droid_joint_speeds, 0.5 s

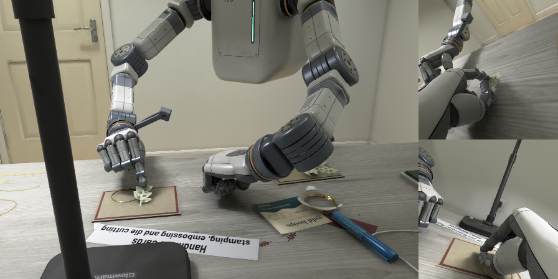R joints 52 18 -86 62 -136 -19 -148, 544 100 29, 30 70 -65, 58 41 71, 0, tips 14 38 125, 17 49 125, 7 45 64, -10 42 58, -22 41 52. L joints 46 29 -21 37 87 -101 -109, 455 220 -11, -4 -29 -95, 13 95 -30, 0, tips 33 -78 95, 29 -111 121, 6 -41 64, -10 -38 59, -22 -37 55. Torso joints 510. Camera 904 551 296, -73 -60 -32, -63 78 -2

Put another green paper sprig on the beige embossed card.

[0.02, 0.00, 0.00, 0.00, 0.00, 0.02, 0.01, 0.88, 0.001, -0.025, 0.001, -0.004, 0.036, 0.003, 0.000, 0.000, 0.012, 0.000, 0.000, 0.005, 0.000, -0.002, 0.005, -0.49, 0.12, 0.21, 0.73, 0.11, 0.27, 0.48, 1.00, 0.000, 0.000, 0.000, -0.001, 0.003, 0.001, 0.000, 0.000, 0.000, 0.000, 0.000, 0.000, 0.000, 0.000, 0.000, 0.000]
